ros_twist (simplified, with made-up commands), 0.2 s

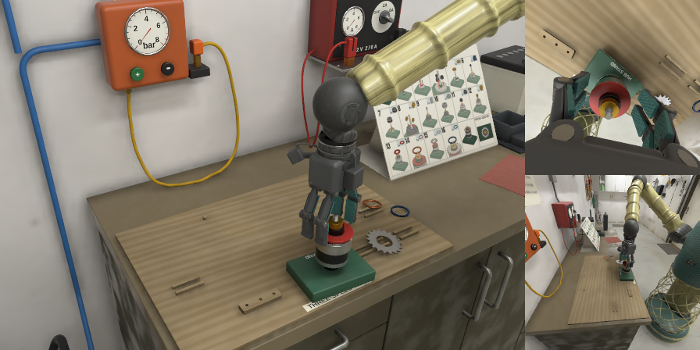R 605 -197 127, -1 0 -100, -5 -100 0, 80. Camera 251 450 654, 53 -68 -51, -78 -62 1

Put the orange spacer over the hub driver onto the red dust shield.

twist: {linear: {x: 0.003, y: -0.006, z: 0.063}, angular: {x: 0.00, y: 0.00, z: 0.00}}
gripper: {position: 0.080}
